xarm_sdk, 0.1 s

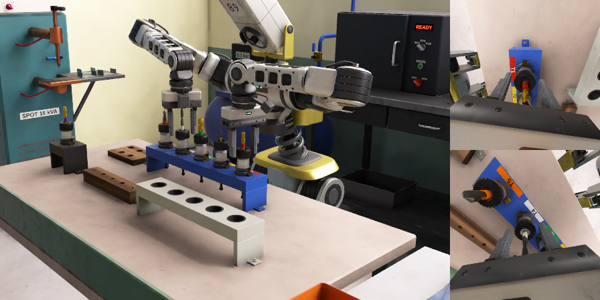R 319 -89 155, 0 0 -100, -91 41 0, 54. L 306 175 150, 0 0 -100, 99 -16 0, 54. Base. Camera 1236 1234 561, -61 -74 -28, -77 63 0
right.set_servo_cartesian([319.3, -88.7, 155.4, -180.0, 0.2, -114.4])
right.set_gripper_position(421)
left.set_servo_cartesian([306.3, 175.0, 149.8, -179.9, 0.1, 80.6])
left.set_gripper_position(420)
base.move(0.0, 0.0, 0.0)

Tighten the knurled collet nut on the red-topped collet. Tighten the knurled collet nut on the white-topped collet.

right.set_servo_cartesian([319.3, -88.6, 155.5, -180.0, 0.2, -87.9])
left.set_servo_cartesian([306.2, 175.0, 149.8, -179.9, 0.1, 106.6])
base.move(0.0, -0.1, 0.0)
